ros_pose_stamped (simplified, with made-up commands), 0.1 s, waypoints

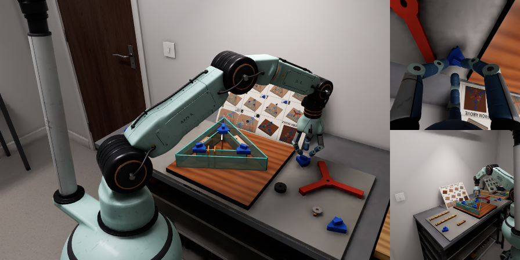R 582 -274 73, 0 0 -100, 21 98 0, 26, tips 0 -21 146, 18 10 147, -18 10 146. Base. Camera -403 -551 756, 66 54 -52, 61 -79 -5
pose: {position: {x: 0.5821, y: -0.2736, z: 0.0734}, orientation: {x: 0.104, y: 0.995, z: 0.001, w: 0.001}}
gripper: {position: 0.0259}
thumb: {thumb_x: 0.0000, thumb_y: -0.0213, thumb_z: 0.1464}
index: {index_x: 0.0180, index_y: 0.0102, index_z: 0.1468}
middle: {middle_x: -0.0181, middle_y: 0.0104, middle_z: 0.1465}
base: {forward: 0.0000, left: 0.0000, turn_left: 0.000}

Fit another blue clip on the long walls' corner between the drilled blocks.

pose: {position: {x: 0.5818, y: -0.2732, z: 0.0560}, orientation: {x: 0.104, y: 0.995, z: 0.001, w: 0.001}}
gripper: {position: 0.0261}
thumb: {thumb_x: 0.0000, thumb_y: -0.0214, thumb_z: 0.1464}
index: {index_x: 0.0177, index_y: 0.0105, index_z: 0.1469}
middle: {middle_x: -0.0185, middle_y: 0.0105, middle_z: 0.1466}
base: {forward: 0.0004, left: 0.0004, turn_left: 0.000}
